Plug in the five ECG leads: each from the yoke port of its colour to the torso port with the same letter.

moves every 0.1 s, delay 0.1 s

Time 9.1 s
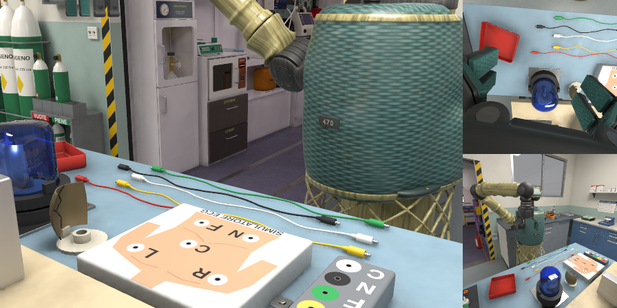C517 R428500498500600500568500427112e452446616

hold
B500500498
B500500492
B500500484
B500500477
B500500469
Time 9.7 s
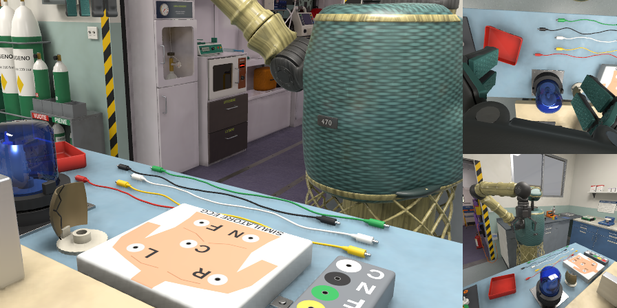C517 R425500505500600501565500424112e454446622

R500500501 B500500461
B500500455
B500500448
B500500442
R501499501 B500500436
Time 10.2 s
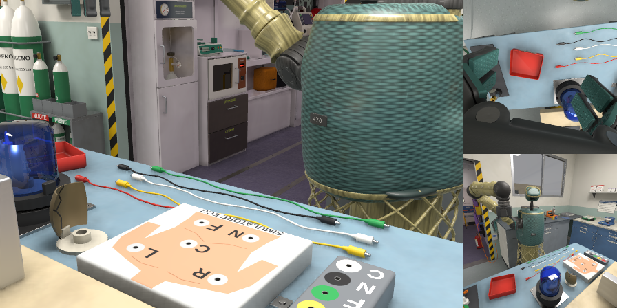C517 R416501537500600500551500414112e465446647

B500500431
B500500427
B500500423
B500500420
B500500418
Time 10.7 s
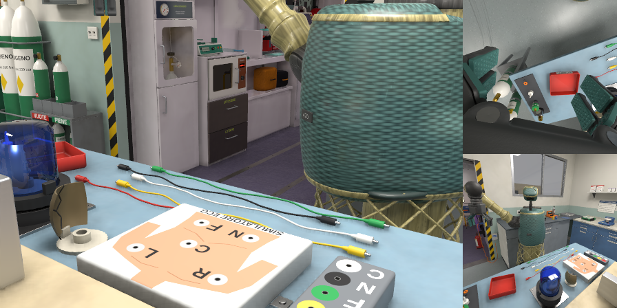C517 R414501588500600500525500403112e492446680

B500500416
R500499500 B500500415
B500500415
B500500416
B500500417
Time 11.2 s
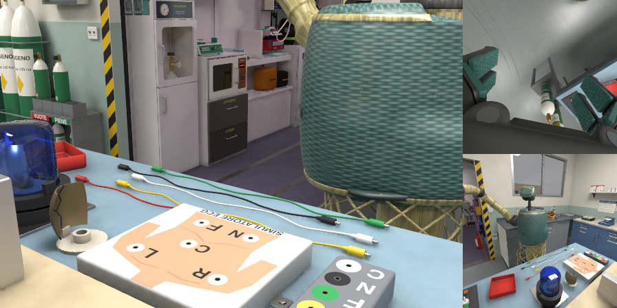C517 R429500644500600500494500400112e531446707

B500500419
B500500422
B500500426
R500500498 B500500430
B500500434
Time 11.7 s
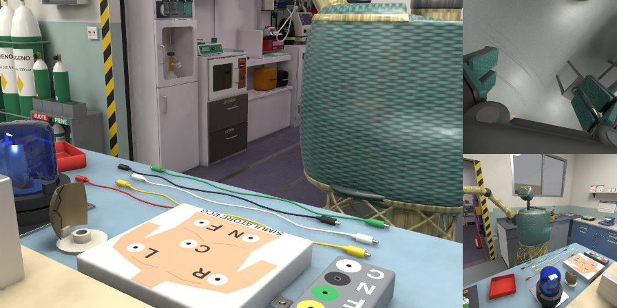C517 R456500688500600500466500406112e572446720

B500500440
B500500446
B500500452
R499500499 B500500459
B500500467
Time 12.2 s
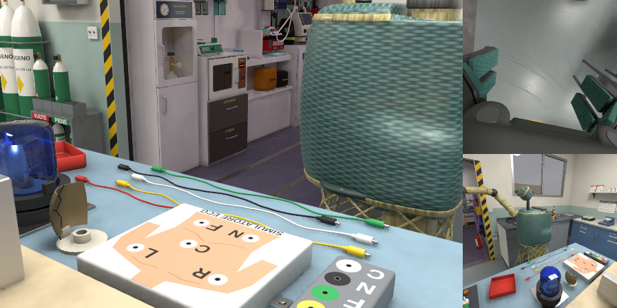C517 R482500713500600500449500414112e602446721

R498500498 B500500474
B500500481
B500500489
R499499499 B498500496
B491500500
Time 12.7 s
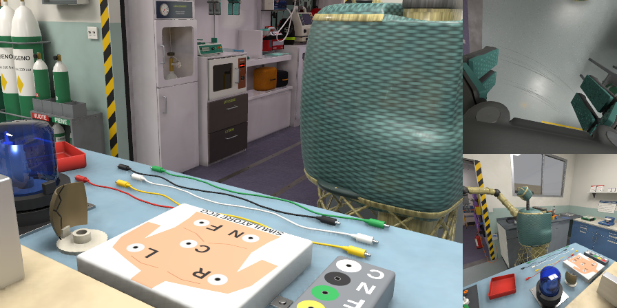C517 R491501719500600500443500418112e611446720

B481500501
B469500501
B458500501
B449500501
B442500501
